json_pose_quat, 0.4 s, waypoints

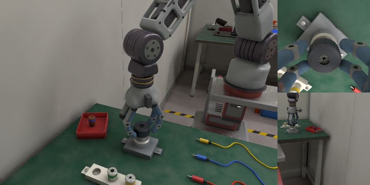R 767 -313 840, 0 1 -100, -68 73 1, 46, tips 18 -31 146, 18 31 146, -18 31 146, -18 -31 147. Base. Camera 1200 -150 1213, -82 -33 -48, -38 93 1
{"arm": {"position": [0.767, -0.313, 0.840], "rotation": [0.001, 0.366, -0.931, -0.003], "gripper": 0.046, "thumb": [0.018, -0.031, 0.146], "index": [0.018, 0.031, 0.146], "middle": [-0.018, 0.031, 0.146], "ring": [-0.018, -0.031, 0.147]}, "base": [0.000, 0.000, 0.000]}

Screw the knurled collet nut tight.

{"arm": {"rotation": [0.002, 0.383, -0.924, -0.003], "gripper": 0.039, "thumb": [0.018, -0.027, 0.146], "index": [0.018, 0.027, 0.146], "middle": [-0.018, 0.026, 0.146], "ring": [-0.018, -0.026, 0.147]}, "base": [0.000, 0.001, 0.000]}
